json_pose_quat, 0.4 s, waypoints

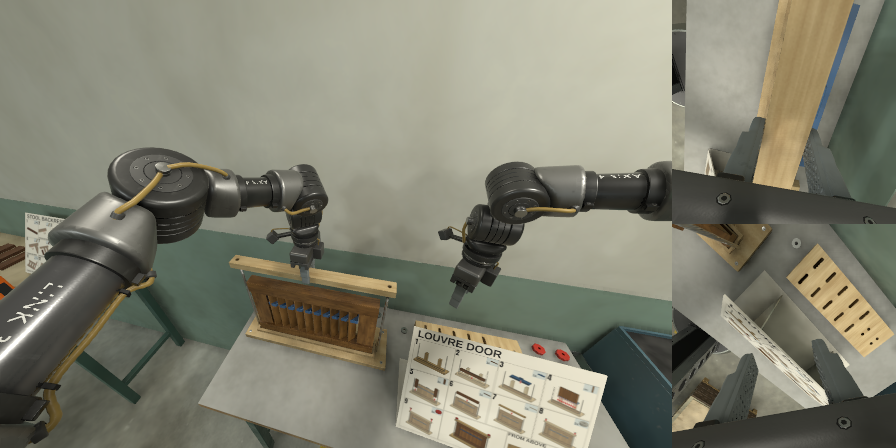R 460 -351 383, 0 0 -100, 61 -79 0, 52. L 596 20 355, 0 1 -100, 94 -33 0, 36. Base. Camera 139 -11 835, 82 -9 -56, -11 -99 0
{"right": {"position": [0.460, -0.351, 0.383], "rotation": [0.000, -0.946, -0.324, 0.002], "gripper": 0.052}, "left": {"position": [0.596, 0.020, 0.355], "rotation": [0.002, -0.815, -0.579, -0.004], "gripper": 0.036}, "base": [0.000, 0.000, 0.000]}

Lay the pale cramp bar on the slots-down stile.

{"right": {"position": [0.460, -0.350, 0.383]}, "left": {"position": [0.596, 0.020, 0.334], "gripper": 0.026}}
